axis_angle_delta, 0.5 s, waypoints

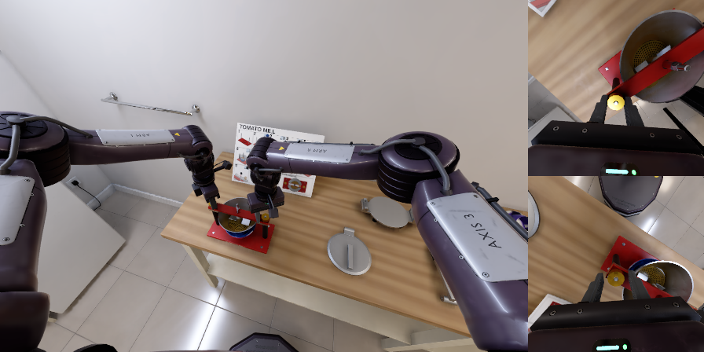R 508 30 160, -1 0 -100, -38 92 1, 44. L 554 235 160, 0 0 -100, -81 -58 0, 29. Base. Head 4 45. Camera 140 9 732, 70 5 -71, 7 -100 0

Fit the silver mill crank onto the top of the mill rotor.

right position: 0.0 0.0 0.3; rotation: -0.37 0.00 0.93 0.2
left position: 0.0 -0.1 0.3; rotation: -0.16 0.73 -0.66 0.1; gripper: 4.4
base: 0.0 0.0 0.0
